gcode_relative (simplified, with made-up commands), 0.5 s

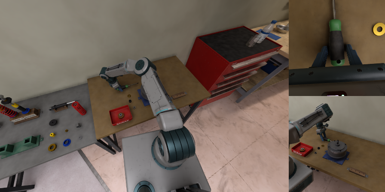R 646 205 15, 7 -33 -94, -98 -21 0, 45. Base. Head -12 55. Camera -7 135 797, 55 -12 -82, -22 -98 0

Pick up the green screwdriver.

G91 G1 X-0.3 Y0.9 Z-0.1 A-0.3 B-0.3 C0.1 S33.0
